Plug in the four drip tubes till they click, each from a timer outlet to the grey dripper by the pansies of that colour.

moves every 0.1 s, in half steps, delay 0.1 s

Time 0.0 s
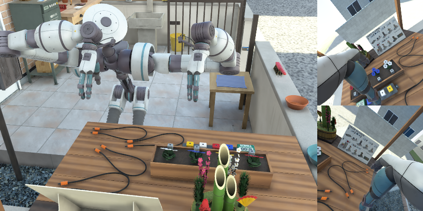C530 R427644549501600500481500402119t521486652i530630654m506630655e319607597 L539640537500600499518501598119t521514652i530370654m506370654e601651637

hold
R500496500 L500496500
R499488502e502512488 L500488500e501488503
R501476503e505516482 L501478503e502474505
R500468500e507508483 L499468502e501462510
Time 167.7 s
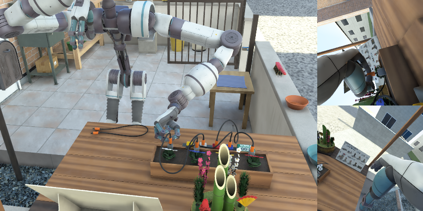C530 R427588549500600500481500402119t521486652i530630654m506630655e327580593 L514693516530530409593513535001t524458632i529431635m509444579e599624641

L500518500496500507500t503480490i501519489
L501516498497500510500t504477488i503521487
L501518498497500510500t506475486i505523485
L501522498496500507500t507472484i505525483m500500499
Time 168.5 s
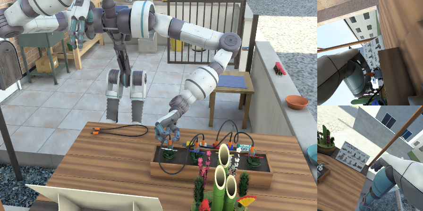C530 R426588550500600500481500402119t521486652i530630654m506630655e327580593 L514696516526529408591526534000t519457632i527431635m509444578e598628641

L501520498
hold
hold
L501514498503500495500t510475485i506526482
L499510497506500489500t509478488i505523485
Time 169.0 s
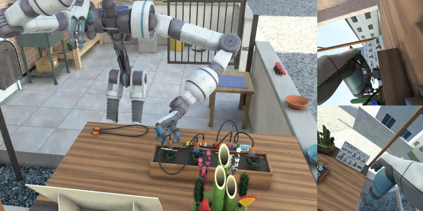C530 R426588550500600500481500402119t521486652i530630654m506630655e327580593 L514696516526528408590527534000t518456632i527431635m509444578e598629641

L499506497505500487500t508482490i504520488
L499500497505500487500t507485493i503516491
L499498497506500485500t507487494i503514492
L499494497505500487500t505488494i502513493
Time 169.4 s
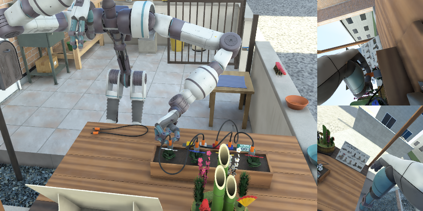C530 R427588549500600500481500402119t521486652i530630654m506630655e327580593 L514696516528529409592518534000t520457633i528431635m509444578e598627641

L501496498503500490500t504489495i500511494
Lt502489495
Lt502490495i499510494
Li500510495
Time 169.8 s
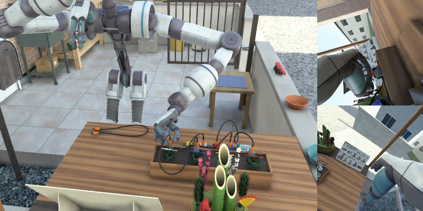C530 R427588549500600500481500402119t521486652i530630654m506630655e327580593 L514696516530530409593511535000t523458633i529431635m509444578e598626640

hold
Li502509495
hold
L500498500t501492497i501507497
Lt500497499i500502499
L499498502t500501500i499500500
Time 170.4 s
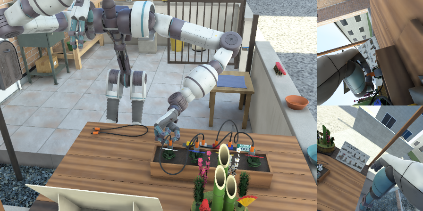C530 R427588549500600500481500402119t521486652i530630654m506630655e328580593 L514696516530529409593511535001t522459633i527431635m509444578e598626640

L499498502i500499500
L499498502
Lt500501500i500499500
Lt500503499i500497499
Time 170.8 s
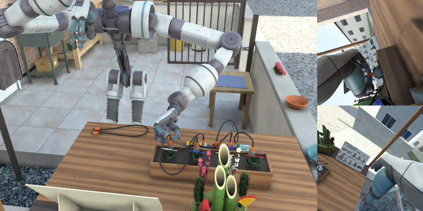C530 R427588549500600500481500402119t521486652i530630654m506630655e327580593 L514695516530529409593511535004t523461633i527430636m509444578e598626640

Lt500507499i499491499m500501504
Lt501509501i498488500m500502508
Lt501509501i498488500m500502509
Lt501509501i498489500m500500509
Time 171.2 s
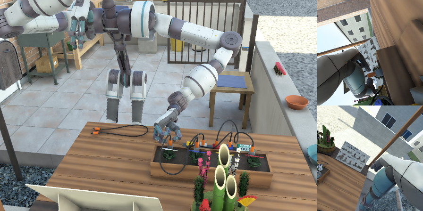C530 R427588549500600500481500402119t521486652i530630654m506630655e327580593 L514695516530529409593511535016t523469633i526419635m509446584e598626640

L497502505501500503500t500509505i499490501
L489504524502498508500t497510511i498490507m500499504
L476504549504496514500t497510514i498493510
L456508574507492522500t499508513i498491515e503496506
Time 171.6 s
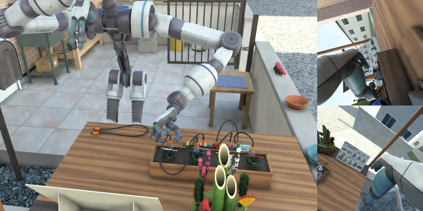C530 R427588549500600500481500402119t521486652i530630654m506630655e327580593 L512696520530532410592514536036t522481642i524405640m509445592e599625641

L437514591511490531500t502505508
L425518593512488536500t501501503i499496505
L416524589513486534500t500498499
L409524580513486534500t499500499
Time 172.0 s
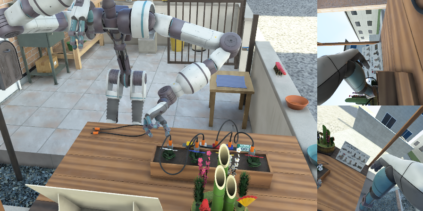C530 R427588549500600500481500402119t521486652i530630654m506630655e327580593 L498699539527546416584532544046t522487652i522397653m509445592e598627642

L406526574517486536500e473576483
L404524569518486535500
L401524565520486534500t498500500
L396524562522484535500t500499500
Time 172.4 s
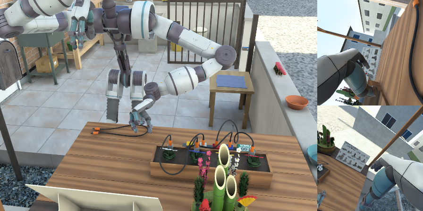C530 R427588549500600500481500402119t521486652i530630654m506630655e327580593 L478705556522563425568545558046t521487651i521397653m509445592e593643639

L394522559522484535500t501500500e436610484
L395522555524484536500t501500500e427606483
L395518552527482535500e420606489
L394518554531482535500e412606496
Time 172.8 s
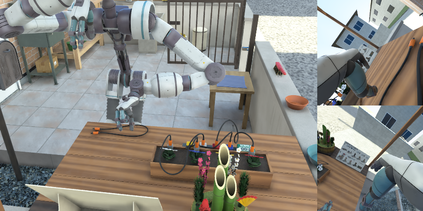C530 R427588549500600500481500402119t521486652i530630654m506630655e327580593 L455711569511580441547548574046t522487652i521397653m509445592e579667636

L396514553533482536500e407600500
L403510554536482535500e410590504
L411506552537482533500e412580507
L422502549537482533500e421566512
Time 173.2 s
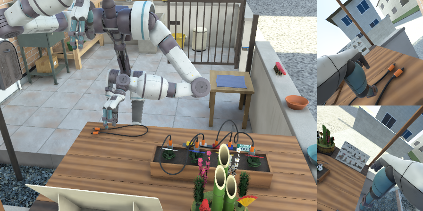C530 R427588549500600500481500402119t521486652i530630654m506630655e327580593 L433714582495593464524536590046t522487652i521397653m509445592e560688636

L433504548539482532500e431554518
L448502542537484529500
L462504536534488525500
L476508528527492517500
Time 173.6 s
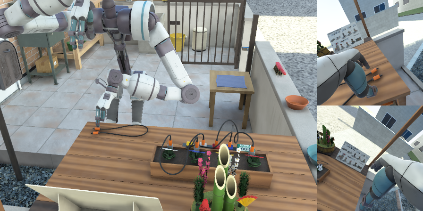C530 R427588549500600500481500402119t521486652i530630654m506630655e327580593 L419716593476596489507513599046t522487652i521397653m509445592e545701640

L486508517518494512500
L494506508510496507500
hold
L500500500
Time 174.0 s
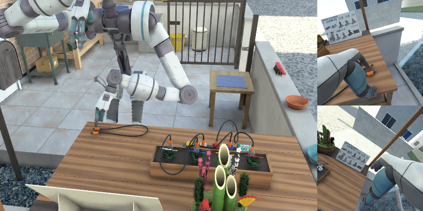C530 R427588549500600500481500402119t521486652i530630654m506630655e327580593 L416717597469595500502501600046t522487652i521397653m509445592e542704644

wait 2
L504506497
L507514495503500499500
L506520497
L504522497500502500500e513492500
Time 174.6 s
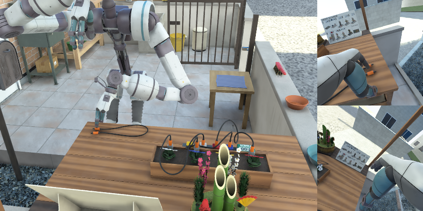C530 R427588549500600500481500402119t521486652i530630654m506630655e327580593 L417718597469595500502500600046t522487652i521397653m509445592e542703644

L503522495
L501518489
L500510484
L499504477
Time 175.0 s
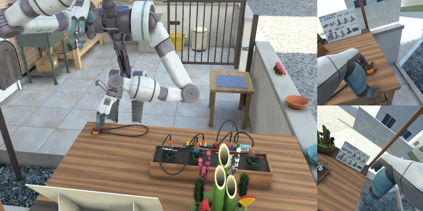C530 R427588549500600500481500402119t521486652i530630654m506630655e327580593 L417723596469595500503500600046t522487652i521397653m509445592e545702645

L498500474
L500500475
L500500479
L501500482
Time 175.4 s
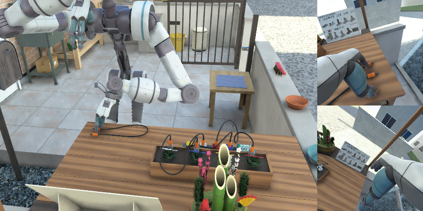C530 R427588549500600500481500402119t521486652i530630654m506630655e327580593 L417723591469595501503500600046t522487652i521397653m509445592e544702642

L499500488
hold
hold
hold
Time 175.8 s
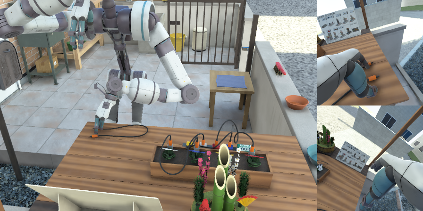C530 R427588549500600500481500402119t521486652i530630654m506630655e327580593 L417723588469595501503500600046t522487652i521397653m509445592e544702641

hold
Lt500500499i500502497
Lt500496494i501505491
L501500503t502492487i503508487
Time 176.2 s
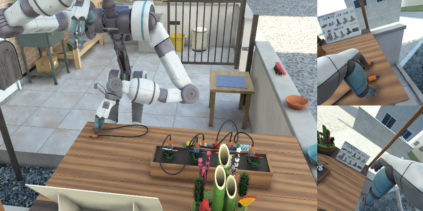C530 R427588549500600500481500402119t521486652i530630654m506630655e327580593 L417723588469595500503501600045t522487651i521398652m509445592e544702641

Lt503490484i503508487
Lt502490488i502509492
Lt500490494i501508496
Lt499499499i500501498
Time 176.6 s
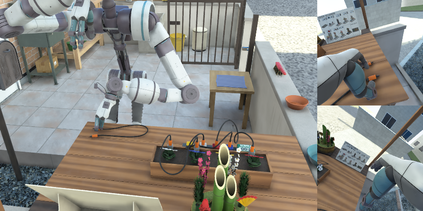C530 R427588549500600500481500402119t521486652i530630654m506630655e327580593 L417723588469595500503501600028t525475635i525409636m509445592e544702642

Lt500505501i500501500
Lt500502500i500502501
Lt500496500
Lt500496499
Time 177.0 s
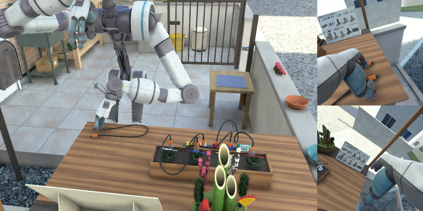C530 R427588549500600500481500402119t521486652i530630654m506630655e327580593 L417723588469595500503500600025t524475634i525413635m509445592e544702642

Lt500497500
Lt501497499i501504499m500500499
Lt500500499i500501500m500500501
Lt500501500m500500501
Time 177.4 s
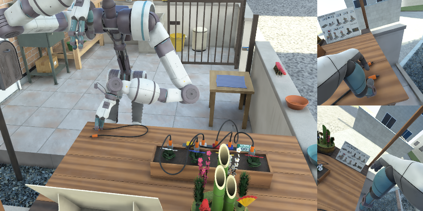C530 R427588549500600500481500402119t521486652i530630654m506630655e327580593 L417723588469595500503501600019t524470633i525416635m509445592e544702642

Lt500499500i500498500
L499500502i500499500
hold
L501500503
L501500503
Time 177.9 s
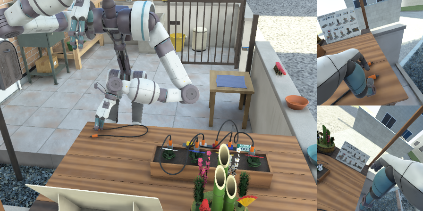C530 R427588549500600500481500402119t521486652i530630654m506630655e327580593 L417723589469595500503501600018t524468633i526415635m509445593e544702642

hold
L499504502
L500508500e502498496
L500510500e504498497
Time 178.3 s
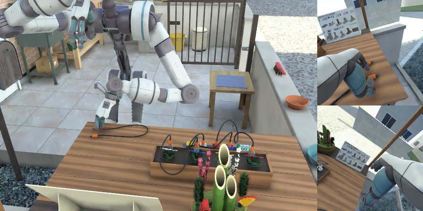C530 R427588549500600500481500402119t521486652i530630654m506630655e327580593 L417724589469595501503500600018t524468633i526415635m509445593e544702642

L500510500e502498501
L500510500
L500510500
L500512500
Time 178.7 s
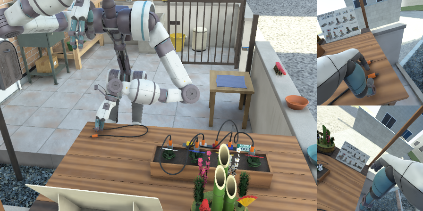C530 R427588549500600500481500402119t521486652i530630654m506630655e327580593 L417726589469595500503501600018t524468633i526415635m509445593e544701642

L500512500
L500510500
L500510500
L500510500
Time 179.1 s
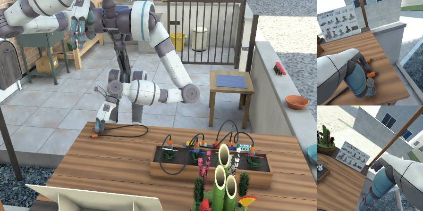C530 R427588549500600500481500402119t521486652i530630654m506630655e327580593 L417728589469595500503501600018t524468633i526415635m509445593e545702643

L499510502
L500500500
hold
hold
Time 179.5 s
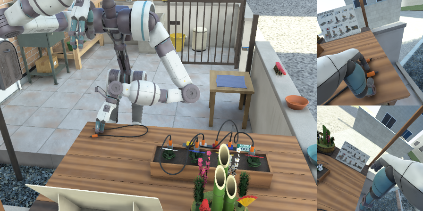C530 R427588549500600500481500402119t521486652i530630654m506630655e327580593 L417729589469595500503501600017t524468633i526415635m509445593e545702644

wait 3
L499504502
L499506502t499496500i500504500
hold
Lt500496501i501505501
